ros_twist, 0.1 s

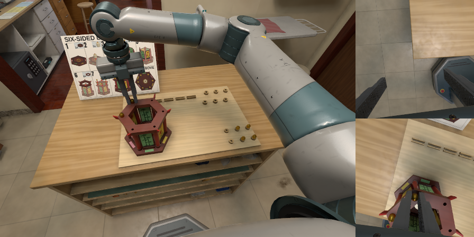R 580 43 175, 0 0 -100, 6 -100 0, 15. L 409 443 229, 0 0 -100, 0 -100 0, 128. Base. Head -14 50. Camera 129 -17 578, 62 -16 -77, -25 -97 0

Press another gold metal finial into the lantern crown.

right_twist: {linear: {x: 0.001, y: 0.001, z: -0.008}, angular: {x: 0.00, y: 0.00, z: 0.00}}
right_gripper: {position: 0.000}
left_twist: {linear: {x: 0.000, y: 0.000, z: 0.000}, angular: {x: 0.00, y: 0.00, z: 0.00}}
left_gripper: {position: 0.128}
cmd_vel: {linear: {x: 0.000, y: 0.000}, angular: {z: 0.00}}
head: {pan: 0.00, tilt: 0.00}
